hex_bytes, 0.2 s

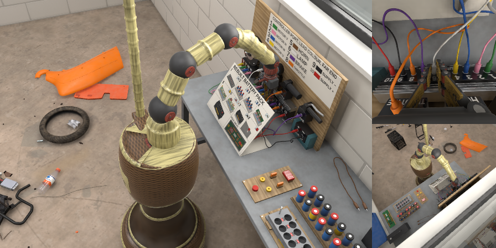R 487 1409 1553, 15 99 5, -37 1 93, 13. Base. Camera 1483, 1 72 69, 100 -1 0

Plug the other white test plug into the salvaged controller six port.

8007FC800807808803D3B800800800
